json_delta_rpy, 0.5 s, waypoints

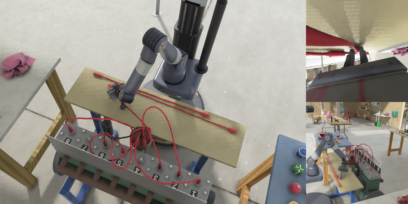R 341 -288 17, -41 -64 -65, 84 -54 -1, 17. Base. Camera 1100 217 1419, -47 -15 -87, -37 93 4

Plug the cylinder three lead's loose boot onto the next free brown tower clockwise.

{"arm": {"position": {"x": 1.7, "y": 1.4, "z": 16.1}, "rotation": {"roll": 0.4, "pitch": -0.5, "yaw": 0.0}, "grip": 0.00}, "base": {"forward": -0.1, "left": 0.1, "turn_left": 0.0}}
